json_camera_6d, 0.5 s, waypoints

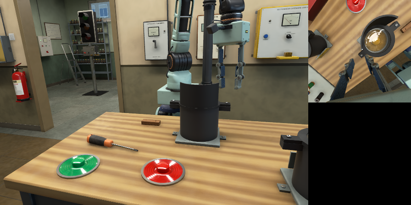R 250 -68 666, 6 97 22, -71 -11 69, 42. Camera 341, -4 -96 -28
{"arm": {"position": [0.250, -0.068, 0.666], "rotation": [-0.699, 0.201, -0.687, -0.713, -0.114, 0.692], "gripper": 0.042}}

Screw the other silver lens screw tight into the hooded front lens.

{"arm": {"position": [0.278, -0.140, 0.630], "rotation": [-0.680, 0.023, -0.733, -0.710, 0.232, 0.665], "gripper": 0.124}}
